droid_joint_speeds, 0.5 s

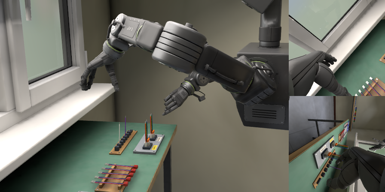R joints 60 78 -78 129 80 -22 -70, 460 -177 99, 75 14 -64, -18 98 0, 28, tips 12 11 104, 13 67 106, 6 37 62, -9 34 55, -18 33 50. L joints 141 60 -123 114 88 -68 53, 508 253 294, 0 0 -100, -100 0 0, 81, tips 13 10 103, 18 -89 104, 3 -90 105, -11 -90 102, -24 -88 86. Torso joints 660. Base. Camera -51 1232 546, 38 -89 -24, -92 -39 -3

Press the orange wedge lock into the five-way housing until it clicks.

[0.01, 0.01, -0.01, 0.00, 0.02, 0.00, -0.02, 0.65, 0.000, 0.000, 0.000, 0.000, 0.000, 0.000, 0.000, 0.000, 0.000, 0.000, 0.000, 0.000, 0.000, 0.000, 0.000, 0.00, 0.00, 0.00, 0.00, 0.00, 0.00, 0.00, 0.00, 0.000, 0.000, 0.000, 0.000, 0.000, 0.000, 0.000, 0.000, 0.000, 0.000, 0.000, 0.000, 0.000, 0.000, 0.000, 0.000, 0.000, 0.000, 0.000]
